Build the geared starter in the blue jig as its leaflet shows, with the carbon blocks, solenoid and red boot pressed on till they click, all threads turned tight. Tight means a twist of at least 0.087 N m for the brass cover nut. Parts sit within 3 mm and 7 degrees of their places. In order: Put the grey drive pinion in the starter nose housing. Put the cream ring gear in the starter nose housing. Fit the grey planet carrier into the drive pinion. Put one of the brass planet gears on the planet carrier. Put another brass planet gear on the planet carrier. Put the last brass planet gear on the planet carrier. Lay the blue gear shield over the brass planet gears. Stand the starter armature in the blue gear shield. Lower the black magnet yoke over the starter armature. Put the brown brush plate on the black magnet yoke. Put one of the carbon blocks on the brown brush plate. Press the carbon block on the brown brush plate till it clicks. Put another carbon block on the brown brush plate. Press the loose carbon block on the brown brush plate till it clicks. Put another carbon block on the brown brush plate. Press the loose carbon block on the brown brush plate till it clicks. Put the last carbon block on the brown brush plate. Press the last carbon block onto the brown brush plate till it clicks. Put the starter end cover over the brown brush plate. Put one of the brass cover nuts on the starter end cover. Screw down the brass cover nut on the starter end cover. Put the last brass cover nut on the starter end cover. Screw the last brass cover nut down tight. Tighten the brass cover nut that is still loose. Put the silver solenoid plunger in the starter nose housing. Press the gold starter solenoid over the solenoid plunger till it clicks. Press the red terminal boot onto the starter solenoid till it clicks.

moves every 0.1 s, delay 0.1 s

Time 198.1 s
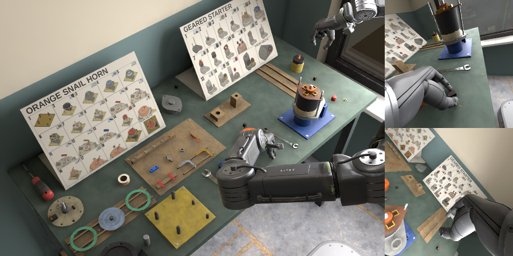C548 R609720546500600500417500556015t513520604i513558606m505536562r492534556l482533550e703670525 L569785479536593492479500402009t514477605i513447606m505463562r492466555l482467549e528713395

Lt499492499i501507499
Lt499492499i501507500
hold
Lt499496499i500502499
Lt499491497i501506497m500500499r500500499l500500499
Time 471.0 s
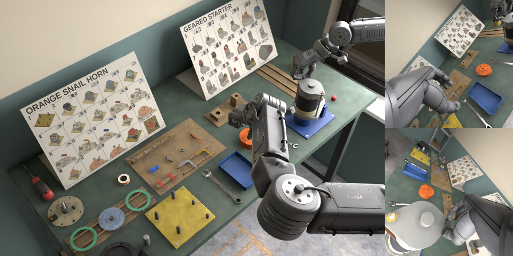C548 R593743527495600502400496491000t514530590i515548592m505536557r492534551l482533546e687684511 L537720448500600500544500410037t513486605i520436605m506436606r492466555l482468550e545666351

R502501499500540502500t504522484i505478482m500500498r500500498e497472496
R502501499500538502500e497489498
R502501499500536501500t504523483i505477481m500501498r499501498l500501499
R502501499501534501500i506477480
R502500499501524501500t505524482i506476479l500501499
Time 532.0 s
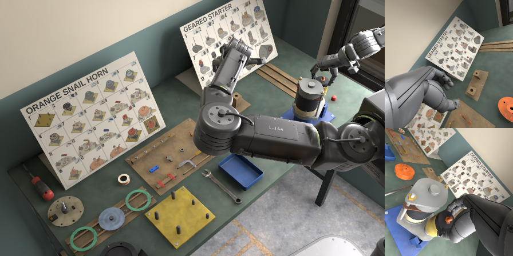C548 R614747530502600500412502547036t514515605i521564605m505564605r491536547l482535543e704675528 L528720501500600500525500403030t513482605i520440605m506439606r492466556l482467550e515672405

hold
hold
R501506499
R501514500
R501518500500500499500
R501518500
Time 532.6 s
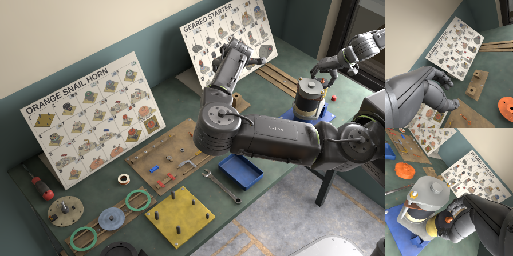C548 R614751530502600500412502547036t514515605i521564605m505564605r491536547l482535543e703678529 L528720501500600500525500403030t513482605i520440605m506439606r492466556l482467550e515672405

R501514499
R501510499
R501505499
hold
hold
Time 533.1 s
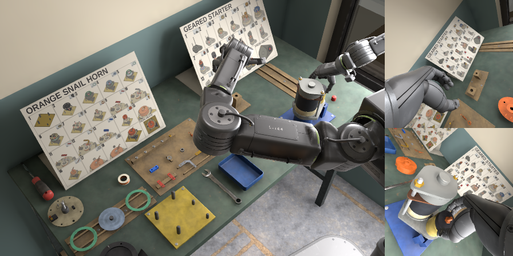C548 R614757530503600500412502547036t514515605i521564605m505564605r491536547l482535543e702681529 L528720501500600500525500403030t513482605i520440605m506439606r492466556l482467550e515672405

Rt504545477m499477491
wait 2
R501501499
R501504499
R501506499
R501508499
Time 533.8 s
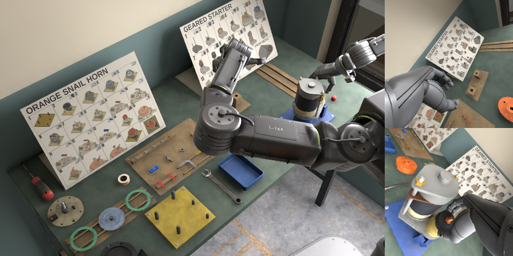C548 R614757530502600500412502547036t513515604i520564605m504564605r491536547l482535543e702681530 L528720501500600500525500403030t513482605i520440605m506439606r492466556l482467550e515672405

R501511500
R501513500
hold
hold
R502511500
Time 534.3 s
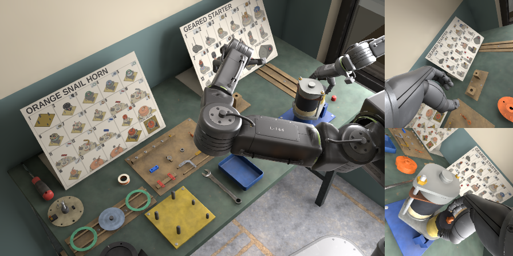C548 R614758530502600501412501547036t513514604i520563605m504563604r491536547l482535543e701682530 L528720501500600500525500403030t513482605i520440605m506439606r492466556l482467550e515672405

hold
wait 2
R502507500
R502502499
R502499499e500495500
R502496499
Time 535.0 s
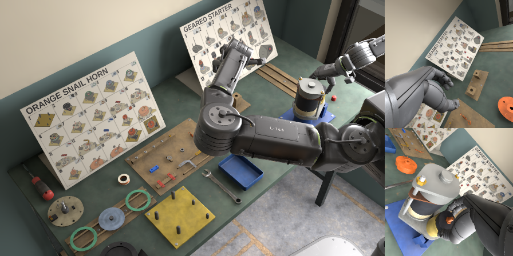C548 R614757530502600500412502547036t513514604i520563605m504563604r491536547l482535543e702682530 L528720501500600500525500403030t513482605i520440605m506439606r492466556l482467550e515672405

R502495499
hold
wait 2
R501498499t502525493i499487497m501488496
Rt500499500i500499500m500499500
Ri500501500m500501500
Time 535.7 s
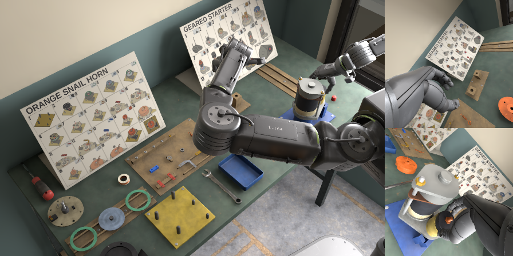C548 R614757530502600500412502547038t514514604i521564605m504564605r491536547l482535543e702681530 L527720501500600500525500403030t513482605i520440605m506439606r492466556l482467550e515672405

Rt500499500i500502500m499501500
Rt500499500i500502500m500501500
Rt500498500i500502500m500502500
Rt500492500i499508500m501508500r500499503l500499502
Rt499490500i499511500m501513500l501498503
Rt499493500i499508500m501509500r500498506l501498505
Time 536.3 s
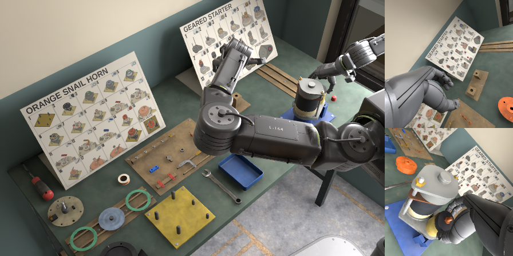C548 R614757530503600500412502547050t513508604i520571605m504570605r491535548l482534544e702680529 L528720501500600500525500403030t513482605i520440605m506439606r492466556l482467550e515672405

Rt499498500i500502500m501503500l500500503
R501499499t500501500i500498500m501497500r500500503l500500502
Rr500500502l500500501
Ri500498500m500498500l500500501
Rr500500502l500500501
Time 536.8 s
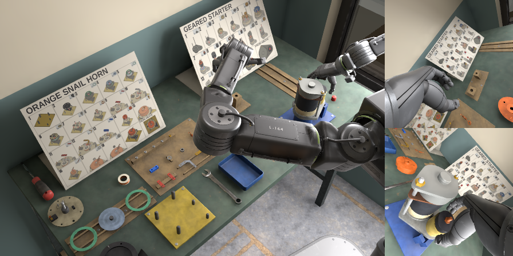C548 R614757530503600500412502547057t513504604i520574605m505574605r491534554l482533548e702680529 L528720501500600500525500403030t513482605i520440605m506439606r492466556l482467550e515672405

Rl500500501
hold
Rl501500501
hold
R501500500
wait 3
R501486500
R504475502t500504500i500498500m500497500
R518473513500498501500t500506500
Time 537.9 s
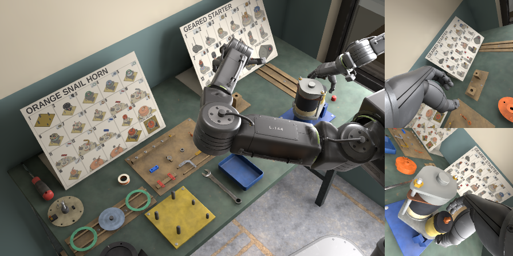C548 R614753530502600500412502547056t513505604i520574605m505574605r491534555l482533550e703678529 L528720501500600500525500403030t513482605i520440605m506439606r492466556l482467550e515672405

R535482525500497501500t501519499i500491500m500491499r500500498l500500499e541496484
R548493535500495502500t500504500i500496500m500496500r500499500l500499500e552509478
R552504538500495502500t500504500i500495500m500495500e549516477
R545522533500496501500t499500500i500495500m500495500r500500501l500500501e534519483
R534539526500497501500e518522491
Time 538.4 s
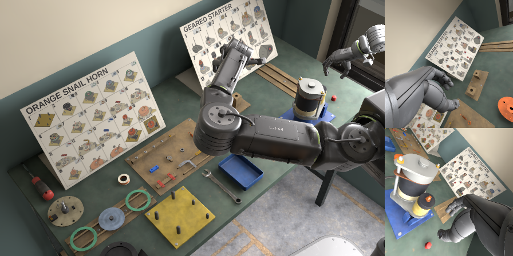C548 R630750542500600500409500543040t513514604i520567605m505567605r491533555l482532550e719679522 L528720501500600500525500403030t513482605i520440605m506439606r492466556l482467550e515672405

R520554515t500501500i500498500m500498500e502526500 Le500500501
R510560507t501513498i500494499m500494499r500500499l500500499e492527505
R504553501t500501500i500498500m500499500r501500500l501500500e487526507
R501542499t501509499i500494499m500495499r500500499l500500499e489519506
R500525498t500495501i500501500m500501500r500500501l500500501
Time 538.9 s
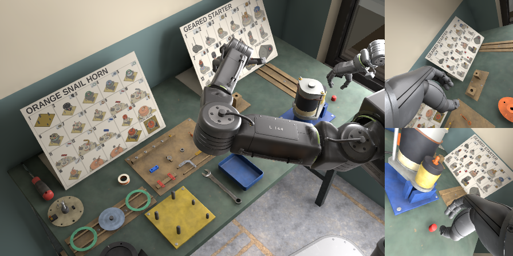C548 R637772548500600499409500541026t513521604i520560605m505561605r492534555l482533550e721690522 L528720501500600500525500403030t513482605i520440605m506439606r492466556l482467550e515672405

Rt500496501
Rm500502501
hold
hold
R501510499
R501519499
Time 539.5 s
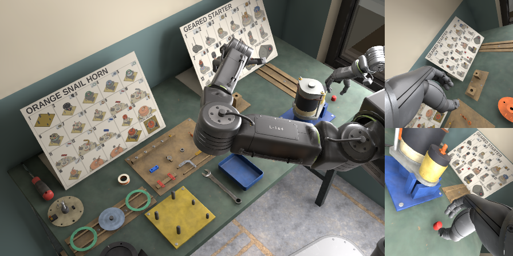C548 R637777548500600500409500541031t513517605i520561605m505562605r492534556l482533550e719693522 L528720501500600500525500403030t513482605i520440605m506439606r492466556l482467550e515672405

R501523499
R501520499
R501512499
hold
hold
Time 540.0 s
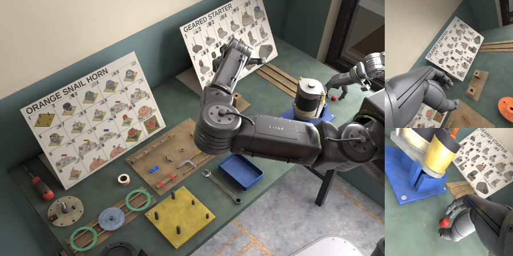C548 R637784548500600500409500541031t513517605i520561605m505562605r492534556l482533550e717697523 L528720501500600500525500403030t513482605i520440605m506439606r492466556l482467550e515672405

Rt500504500i500498500m500497500
Rt500506500i500496500m500495500
Rt500506500m500495500
Rt500505500i500496501m500495500
Rt500504500i500496501m500494500
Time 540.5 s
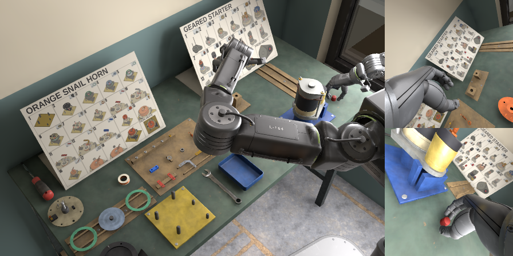C548 R637785548500600500409500541021t513523605i520557605m505556605r492534556l482533550e717697523 L528720501500600500525500403030t513482605i520440605m506439606r492466556l482467550e515672405

Rt500504500i500495500m500494500
Rt500505500i500493500m500494500
Rt500505500i500493500m500494500
Rt499500500i500494500m500499500
Rt500508497i499496498m500496498r500500499l501500499
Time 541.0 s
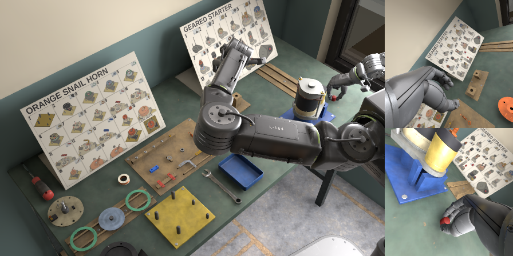C548 R637785548500600500409500541012t513526605i520551606m505550606r492534556l482533550e717697523 L528720501500600500525500403030t513482605i520440605m506439606r492466556l482467550e515672405

Rt501517494i499494497m500493496r500500497l501500498
Rt503521492i498493496m499492495
Rt502516495i499494498m499494497l501500498
Rt502514495m499493497r500500498l501500498
Ri499493497m500493497r500500498
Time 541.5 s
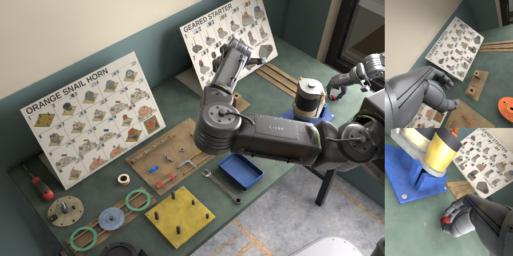C548 R637785548500600500409500541009t513529604i520551605m504550605r492534553l483533548e717697523 L528720501500600500525500403030t513482605i520440605m506439606r492466556l482467550e515672405

Ri498492497r500500498l500500498
hold
Rt500513496r500500498l500500498
hold
R500493499
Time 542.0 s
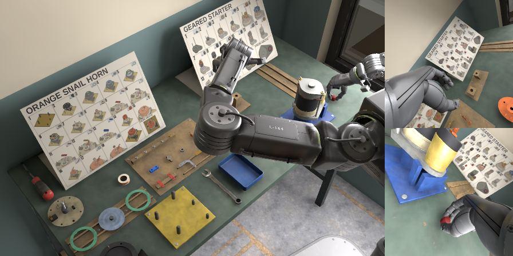C548 R637785548500600500409500541009t513528604i520551605m505550605r492534550l482533545e717697523 L528720501500600500525500403030t513482605i520440605m506439606r492466556l482467550e515672405

R500481499r500501498l500501498
R500466499
R501451499
R501442499t501515495r500501499l500501499
R501437498500499500500t501517494i499491497m500492496e515472492 Le500500501
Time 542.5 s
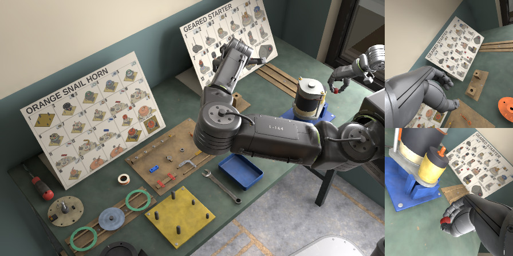C548 R637770548500600500409500541009t513528604i520551605m505550605r492535548l482534543e722690521 L528720501500600500525500403030t513482605i520440605m506439606r492466556l482467550e515672405

R497437495t501519493i499490497m500491496
R490439490500500500500t501519492m500490495r499501499
R479449482500502500500i498490496
R467465472501503500500
R457480465502504500500
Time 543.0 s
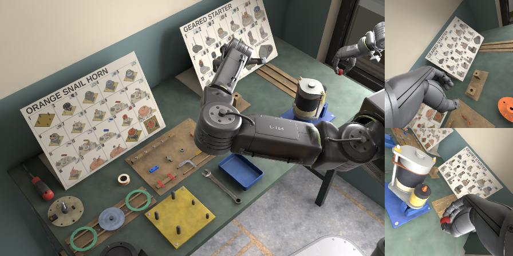C548 R631747543500600501409499542008t513529604i520551605m505550605r491536547l482535543e723682520 L528720501500600500525500403030t513482605i520440605m506439606r492466556l482467550e515672405

R452491462502505501500e457493523
R457499466502505501500
R468506474
R481509483501502501500
R492506491
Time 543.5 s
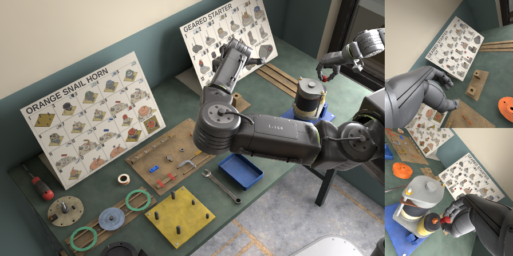C548 R615746530500600503412498547008t513529604i520551605m505550605r491536547l482535543e708681528 L527720501500600500525500403030t513482605i520440605m506439606r492466556l482467550e515671405

hold
hold
hold
hold
R501502499502500500500
R501504498503500500500
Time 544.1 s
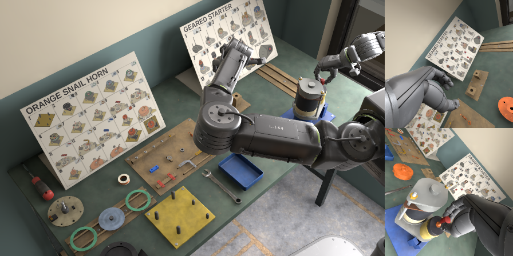C548 R614747530499600504412497548008t513529604i520551605m505550605r491536547l482535543e707682528 L528720501500600500525500403030t513482605i520440605m506439606r492466556l482467550e515671405

R501505498503500500500
R501505499
R501504499
R501504500
R501503499
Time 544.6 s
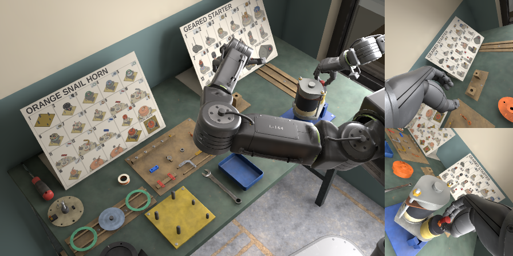C548 R614750530499600507412496547008t513529604i520551605m505550605r491536547l482535543e707684528 L528720501500600500525500403030t513482605i520440605m506439606r492466556l482467550e515671405

hold
hold
hold
R501503499501500501500
R501506499
hold
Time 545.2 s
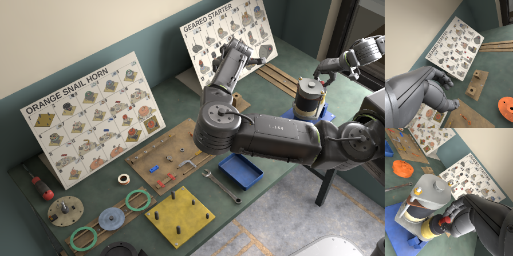C548 R614751529499600507412495547008t513529604i520551605m505550605r491536547l482535543e707685528 L528720501500600500525500403030t513482605i520440605m506439606r492466556l482467550e515671405

hold
hold
hold
R500502499
R500504500
R501505500
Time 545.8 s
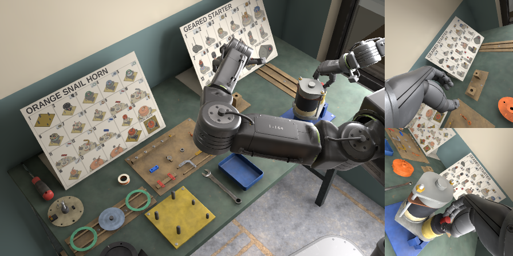C548 R614752529498600508412495547008t513529604i520550605m505550605r491536547l482535543e706686528 L528720501500600500525500403030t513482605i520440605m506439606r492466556l482467550e515671405

R501507499t503519493
hold
hold
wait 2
R501501499
R501497499
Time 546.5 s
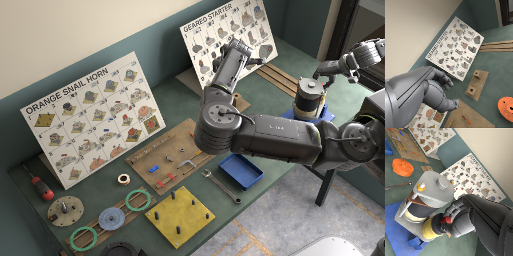C548 R614753530498600508412494547008t513529604i520550605m505550605r491536547l482535543e706686528 L528720501500600500525500403030t513482605i520440605m506439606r492466556l482467550e515671405

R501496499
hold
hold
hold
Rt501510497i499495498m500495498
Rt500499500i500499500m500499500
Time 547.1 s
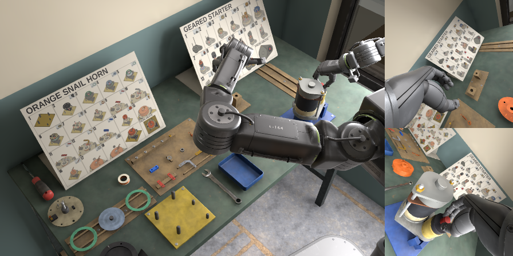C548 R614752530498600507412495547011t513528604i521552605m505551606r491536547l482535543e707686528 L528720501500600500525500403030t513482605i520440605m506439606r492466556l482467550e515671405

Ri500501500m500501500
Rt500498500i500501500m500501500
Ri500502499m500502499
Rt500498500i500503500m500503500
Rt500493500i500508500m500508499r500500502l500500502
Ri499507500m500508499r500499503l500499503
Ri499504500m500505500r500498506l500498505
hold
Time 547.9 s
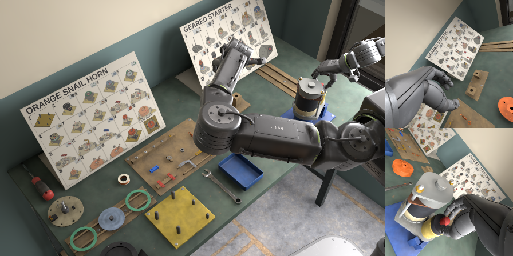C548 R614752529498600507412495547026t513521604i520560605m505559605r491535549l482534545e707686528 L528720501500600500525500403030t513482605i520440605m506439606r492466556l482467550e515671405

Rr500500503l500500503
Rr500500502l501500501
Rl501500501
Rr500500502l501500501
Rl500500501
Rr500500501l500500501
R501498499
R501486499
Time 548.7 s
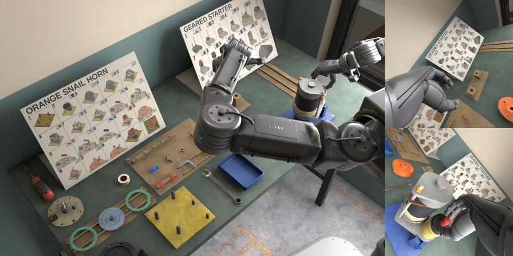C548 R614752529498600507412495547028t513519604i520560605m505560605r491534555l482533550e707686528 L528720501500600500525500403030t513482605i520440605m506439606r492466556l482467550e515671405

R501472500e503482498
R502454500e505473495
R505443502t500496500i500503500m500503500e511469492 Le501498502
R516441508t500494500i500506500m500506500
R528446517t500497500i500503500m500503500
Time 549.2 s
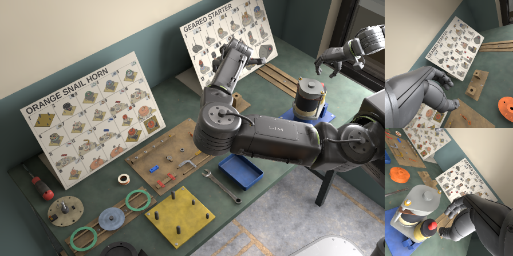C548 R616734531498600508412495547033t513517604i520562605m505562605r491534555l482533550e711676526 L527720501500600500525500403030t513482605i520440605m506439606r492466556l482467550e515671405

R540459526t500493500i500506500m500506500
R547470531t500497500i500502500m500502500
R543481529t500492500i500507500m500507500
R535488522t500489500i500511500m500511500
R521493513t500487500i500513500m500513500
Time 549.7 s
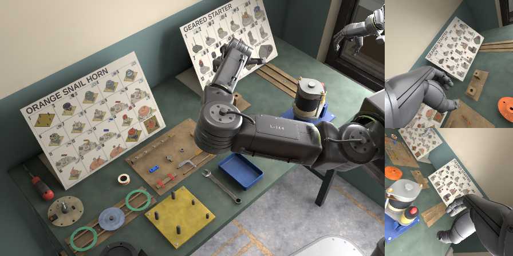C548 R633721542498600507412494547050t513508604i520571605m505571606r491534555l482533550e728676516 L528720501500600500525500403030t513482605i520440605m506439606r492466556l482467550e515671405

Rt500490500i500510500
hold
hold
hold
hold
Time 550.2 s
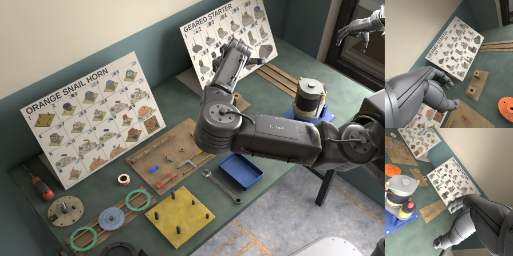C548 R635720544498600507412495547070t513498604i520581605m505580605r491534555l482533550e730677515 L528720501500600500525500403030t513482605i520440605m506439606r492466556l482467550e515671405

hold
hold
hold
hold
hold
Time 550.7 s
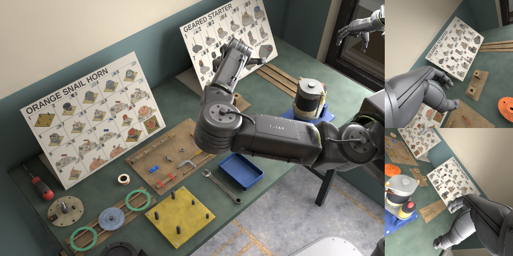C548 R635720544498600507412495547070t513498604i520581605m505580605r491534555l482533550e730677515 L528720501500600500525500403030t513482605i520440605m506439606r492466556l482467550e515671405

done
